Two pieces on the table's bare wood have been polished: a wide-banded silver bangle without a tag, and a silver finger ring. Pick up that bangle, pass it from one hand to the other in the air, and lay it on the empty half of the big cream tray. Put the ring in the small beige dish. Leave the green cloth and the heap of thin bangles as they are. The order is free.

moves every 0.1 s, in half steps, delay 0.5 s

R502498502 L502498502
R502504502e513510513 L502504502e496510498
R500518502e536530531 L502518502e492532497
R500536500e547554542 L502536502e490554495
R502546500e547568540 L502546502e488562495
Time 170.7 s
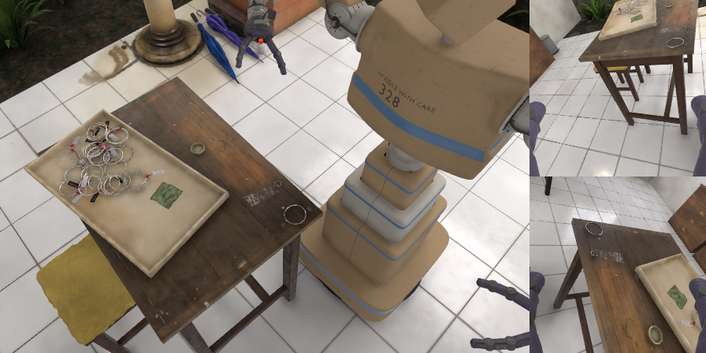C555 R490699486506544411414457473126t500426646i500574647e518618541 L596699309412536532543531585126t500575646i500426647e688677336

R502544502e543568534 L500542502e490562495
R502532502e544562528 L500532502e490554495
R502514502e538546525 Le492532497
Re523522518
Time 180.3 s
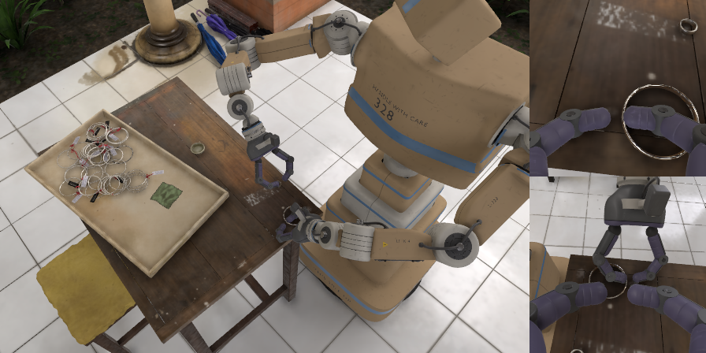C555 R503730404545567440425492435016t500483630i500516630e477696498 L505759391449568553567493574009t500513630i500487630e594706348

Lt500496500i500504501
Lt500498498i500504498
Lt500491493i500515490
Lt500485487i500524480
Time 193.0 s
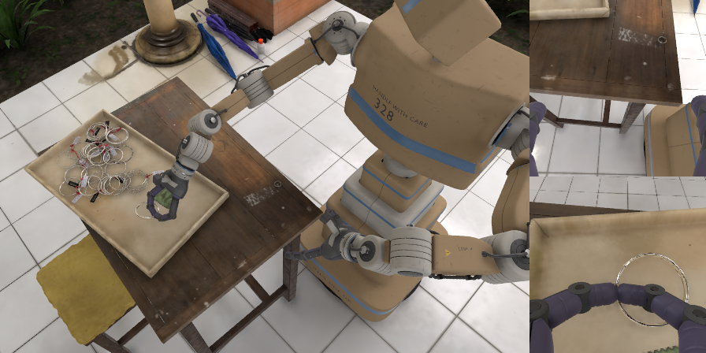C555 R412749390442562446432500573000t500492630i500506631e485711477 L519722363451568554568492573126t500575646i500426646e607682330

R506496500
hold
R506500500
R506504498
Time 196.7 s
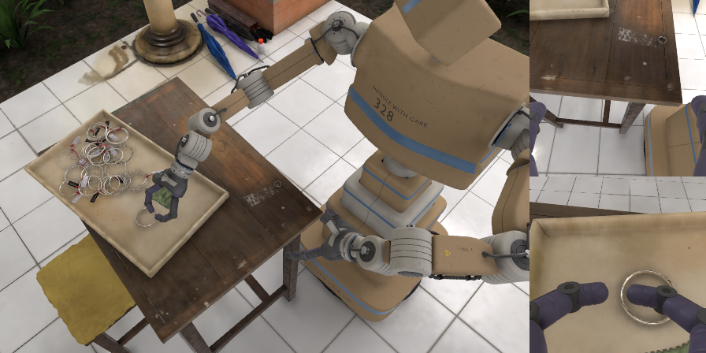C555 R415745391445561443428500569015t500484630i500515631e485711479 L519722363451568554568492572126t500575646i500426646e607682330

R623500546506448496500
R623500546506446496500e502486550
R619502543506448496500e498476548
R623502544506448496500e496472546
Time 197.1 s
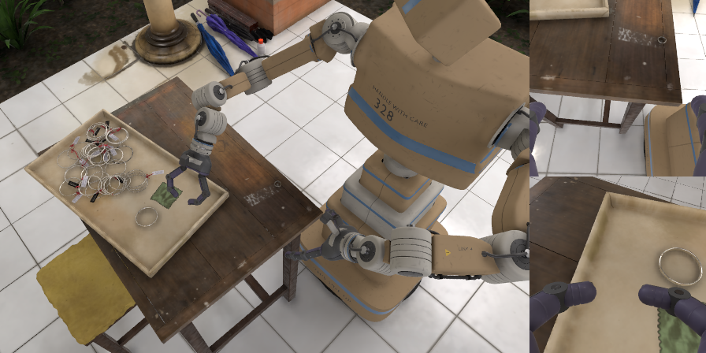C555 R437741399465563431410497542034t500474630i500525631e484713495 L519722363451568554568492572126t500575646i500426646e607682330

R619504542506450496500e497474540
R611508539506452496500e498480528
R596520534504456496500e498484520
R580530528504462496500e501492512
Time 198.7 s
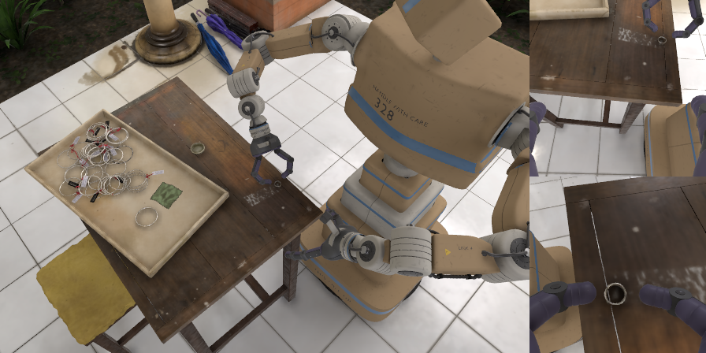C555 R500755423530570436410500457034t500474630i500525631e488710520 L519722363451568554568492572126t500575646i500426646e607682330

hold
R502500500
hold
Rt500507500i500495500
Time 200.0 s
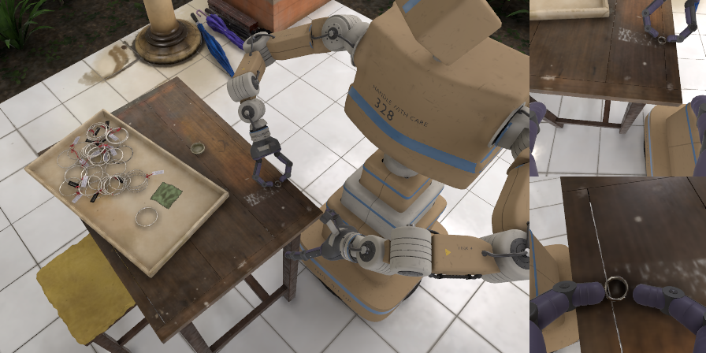C555 R500759423530570436410500457021t500481630i500519631e489711521 L519722363451568554568492572126t500575646i500426646e607682330

Ri500495500
Ri500495500
Ri500495500
Rt500504499i500498498
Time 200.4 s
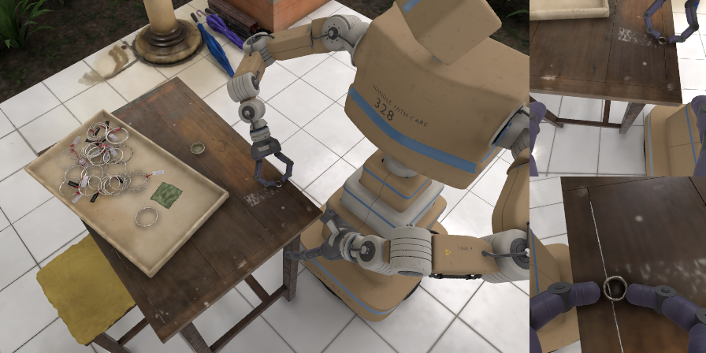C555 R500759423530571436410500457019t500478630i500514631e489711520 L519722363451568554568492572126t500575646i500426646e607682330

Rt500507498i500496497
Rt500509497i500493495
Ri500491495
Ri500491494
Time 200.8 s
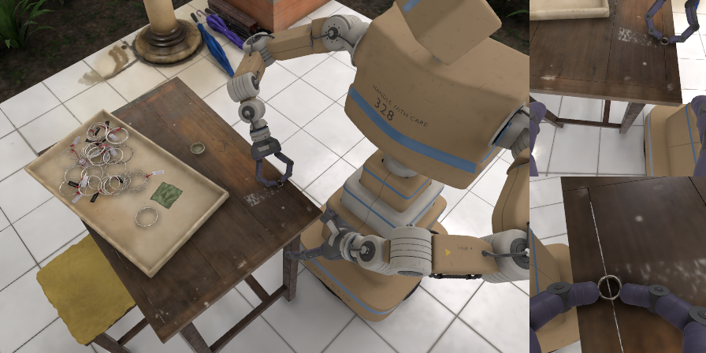C555 R500759423530571436410500457016t500477630i500509631e489711520 L519722363451568554568492572126t500575646i500426646e607682330

R498486502
R489464507500502502500
R473450516500510502500
R454450528500520500500
R437462537500528500500
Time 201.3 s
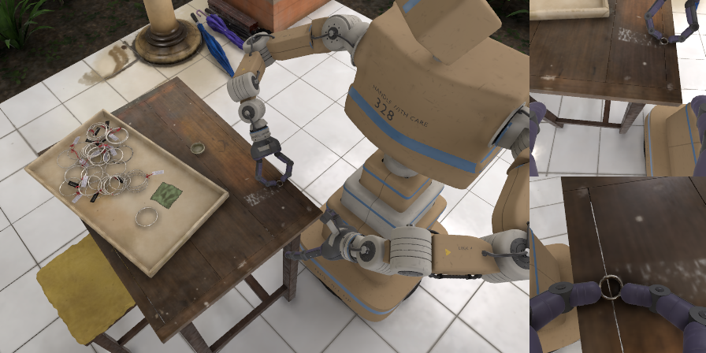C555 R500759423530571436410500457015t500478631i500510631e489711520 L519722363451568554568492572126t500575646i500426646e607682330

R426478544500532500500
R424490544498532500500
R424494544498532500500
R424496544500534500500
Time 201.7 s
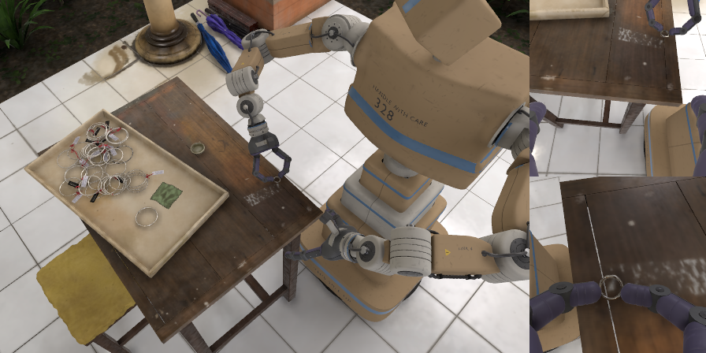C555 R497754425528571436409500460015t500478631i500510631e488708522 L519722363451568554568492572126t500575646i500426646e607682330

R424496546500534502500
R422496546500534502500
R424496544500532502500
R424496544500532500500
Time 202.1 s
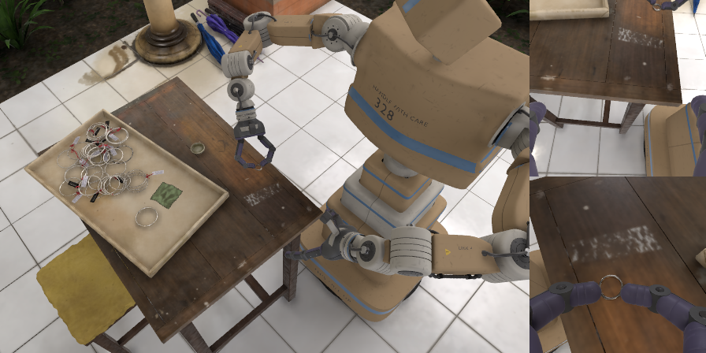C555 R482749433515571431402500479015t500478631i500510631e490699533 L519722363451568554568492572126t500575646i500426646e607682330

R424496544500534500500
R428498544500532500500
R430502543500532502500
R437506539502526502500
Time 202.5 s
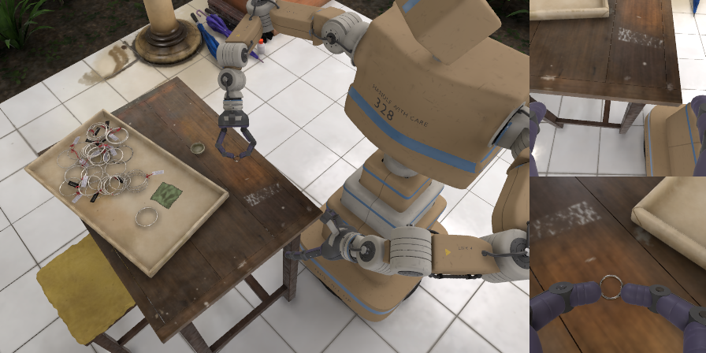C555 R466749442498571429400500503015t500478631i500510631e492689540 L519722363451568554568492572126t500575646i500426646e607682330

R445510534502520502500
R460512527500512500500
R472512520
R485510513
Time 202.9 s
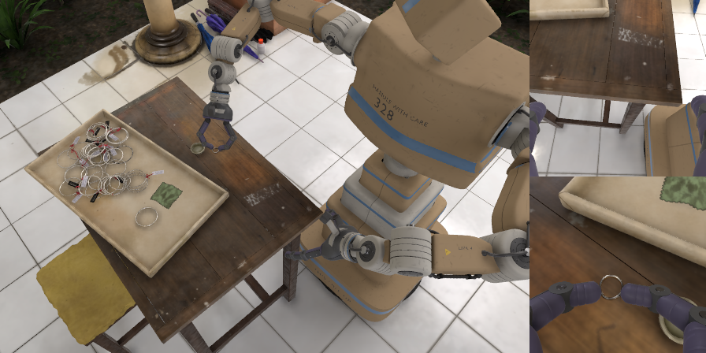C555 R449749450483571432403501525015t500478631i500510631e493682542 L519722363451568554568492572126t500575646i500426646e607682330

hold
R502498502
R504496500500502502500
R504496502
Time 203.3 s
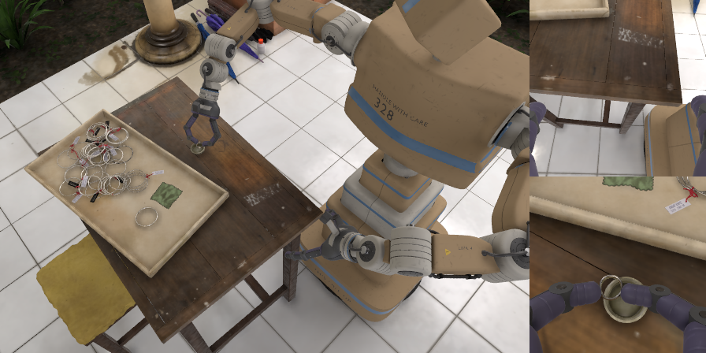C555 R436751457473571435408500539015t500478631i500510631e493684542 L519722363451568554568492573126t500575646i500426646e607682330

hold
hold
R504498502
R504502504
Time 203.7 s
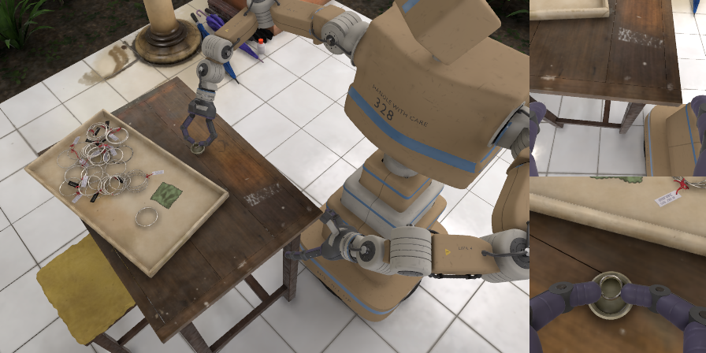C555 R434753459473571435408500539015t500478631i500510631e493687541 L519722363451568554568492572126t500575646i500426646e607682330

R506506504502498500500
R506508504
R506506504500500500500
R506506502e498504498
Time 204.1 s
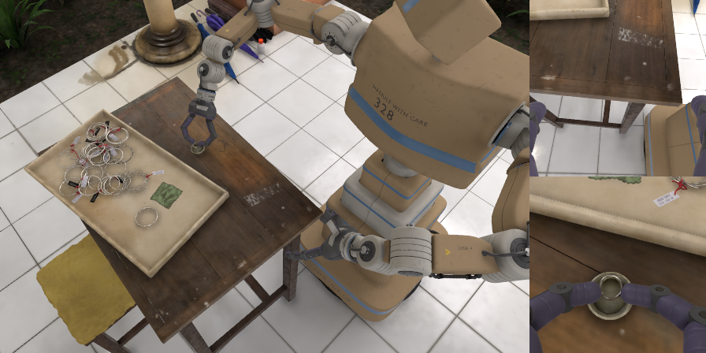C555 R434753459472571435408500540015t500478631i500510631e493687541 L519722363451568554568492573126t500575646i500426646e607682330

R504506502
R504506500
R504508502
R504508502
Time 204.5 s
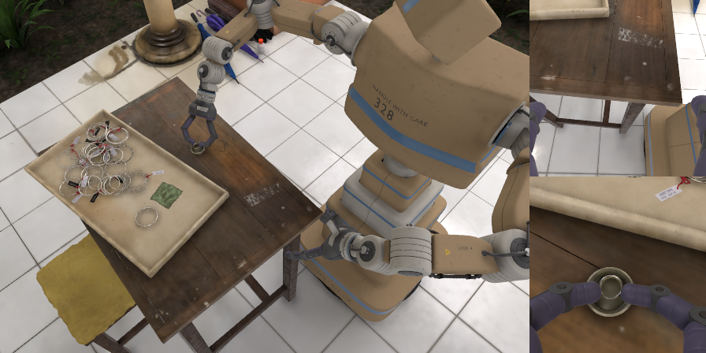C555 R434755459472571436408500539015t500478631i500510631e493688541 L519722363451568554568492572126t500575646i500426646e607682330

R506494502
R506494502
hold
hold
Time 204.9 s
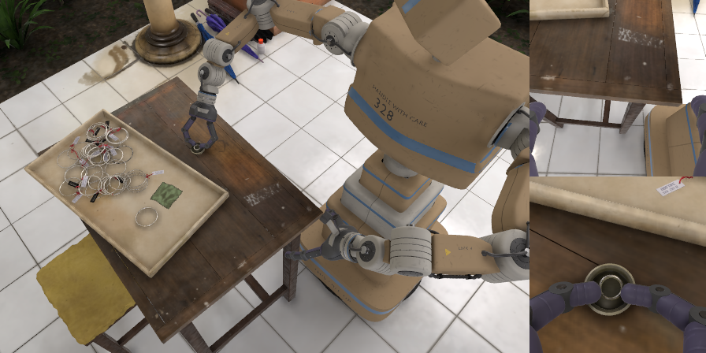C555 R434757459472571435408500539015t500478631i500510631e493688541 L519722363451568554568492572126t500575646i500426646e607682330

Rt500507496i500492496
hold
Rt500504498i500495498
Rt500501500i500499499
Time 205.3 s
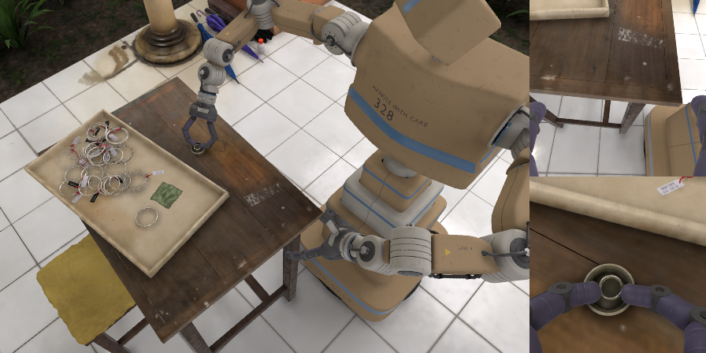C555 R434757459472571436408500539015t500478631i500510630e493688541 L519722363451568554568492572126t500575646i500426646e607682330

R504496502t500498500i500502499
Rt500495500i500504499
Rt500494500i500505500
Rt500498500i500508500
Rt500502500
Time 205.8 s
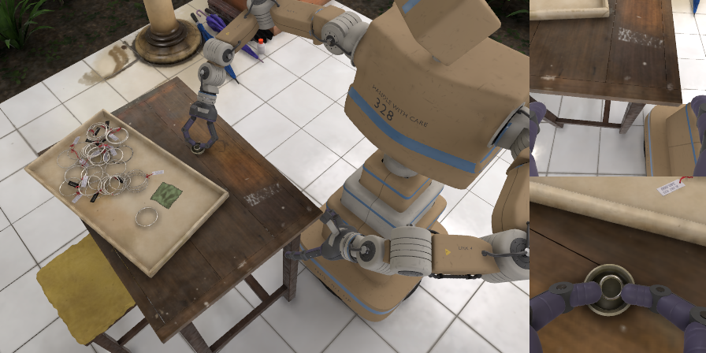C555 R434757459472571436408500539015t500479631i500511631e493688541 L519722363451568554568492572126t500575646i500426646e607682330

Ri500504500
R504486502t500504499
R504468504t500504499
R499448514502500500500
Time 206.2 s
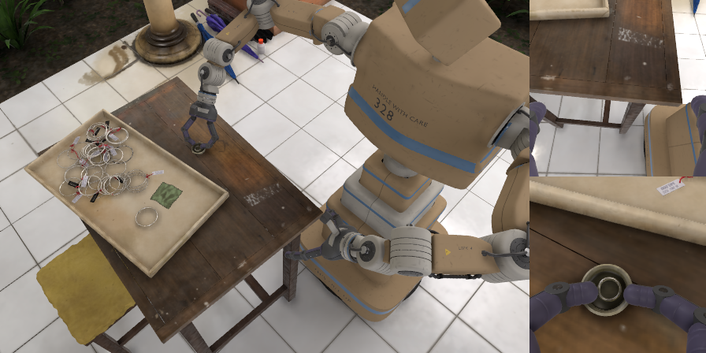C555 R434757459472571436408500539024t500474631i500514630e493688541 L519722363451568554568492572126t500575646i500426646e607682330

R492432525504500498500t500502500
R487426535506500496500t500489500i500512500
R480428545510500497500t500484507i500524515
R478438548512500495500t500472515i500528515e494530496
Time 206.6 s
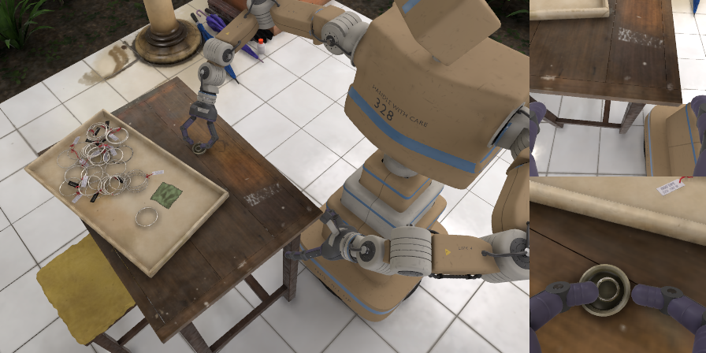C555 R434756459472571436408500539026t500477631i500519630e493687541 L519722363451568554568492572126t500575646i500426646e607682330

R480450545510500495500t500477514e487560485
R489460537508500495500i500514505e478556474
R494464528510498497500e476528468
R502482520e482518476
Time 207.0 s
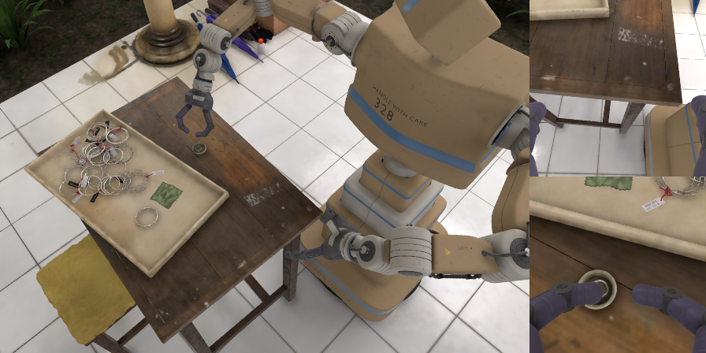C555 R432745463473573437408500540026t500478630i500521630e492676542 L519722363451568554568492572126t500575646i500426646e607682330

R501488510t500498500i500501500e487508485
R504496504502500498500e495504490
Re493506489
hold
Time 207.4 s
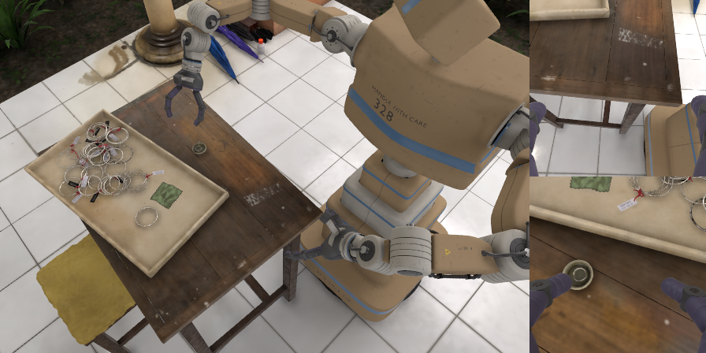C555 R426734472475578442408500540082t500450645i500548646e491681540 L519722363451568554568492572126t500575646i500426646e607682330

hold
R506498500
hold
hold
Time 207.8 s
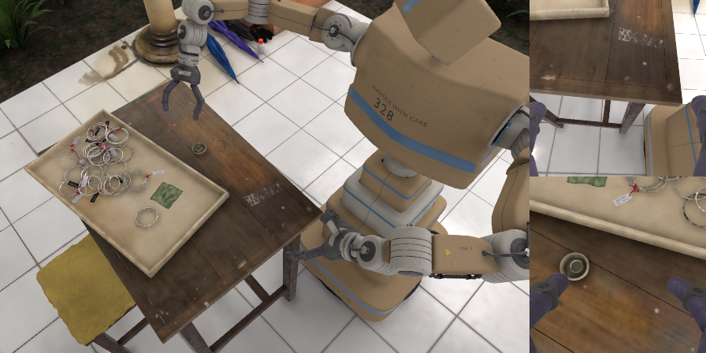C555 R425732475477580445408500539089t500447646i500553647e489683537 L519722363451568554568492573126t500575646i500426646e607682330

hold
hold
hold
hold
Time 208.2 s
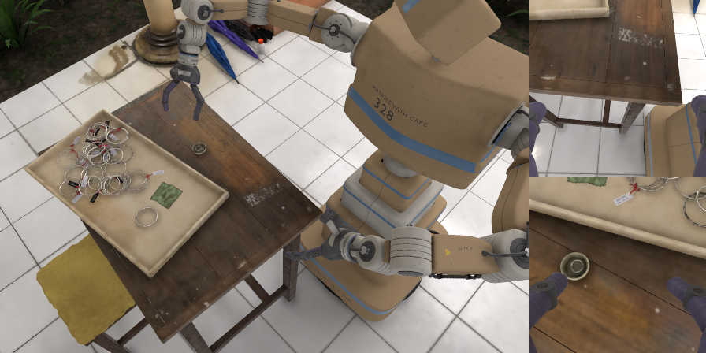C555 R425732475477580445408500539089t500447646i500553647e489683537 L519722363451568554568492573126t500575646i500426646e607682330

hold
hold
hold
hold
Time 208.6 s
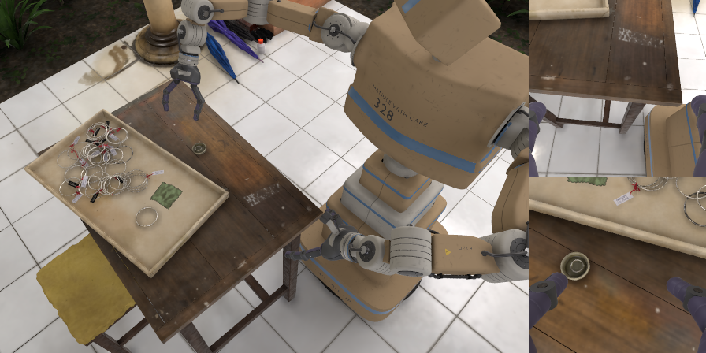C555 R426732475477580445408500539089t500447646i500553647e489683537 L519722363451568554568492572126t500575646i500426646e607682330

hold
hold
hold
hold
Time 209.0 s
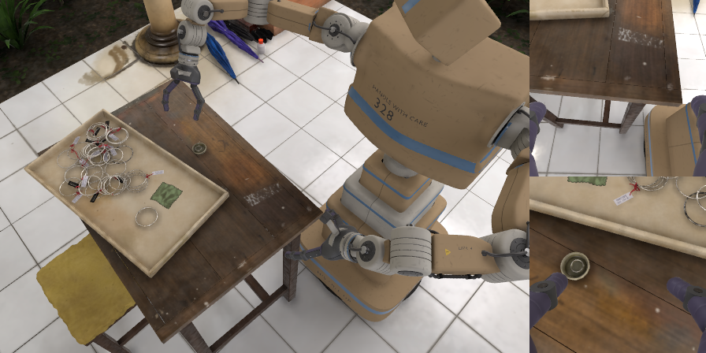C555 R426732475477580445408500539089t500447646i500553647e489683537 L519722363451568554568492572126t500575646i500426646e607682330

done
